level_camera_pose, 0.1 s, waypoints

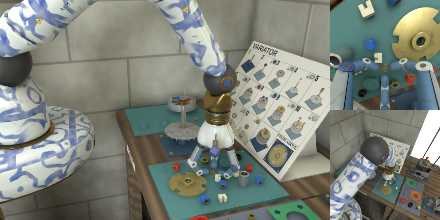R 122 457 651, 0 100 0, -76 0 65, 26, tips 0 -21 132, 18 10 131, -18 11 132. Base. Camera 1265, 0 40 92, 100 0 0
R531614413500600500424500565026t500500500i500500500m500500500 B500500500

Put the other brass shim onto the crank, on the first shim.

R530614413500600500425500566026t500502501i499499501m501499501
